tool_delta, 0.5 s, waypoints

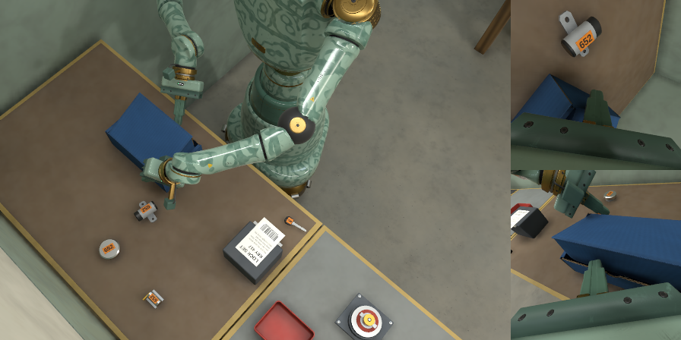R -218 1217 697, -16 59 -79, -98 1 21, 0. L -299 1244 530, -64 74 19, -75 -66 7, 0. Base. Camera 1324, 0 91 41, 100 0 0

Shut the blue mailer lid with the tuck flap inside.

R543510456500487501500 L508504474 B500500500
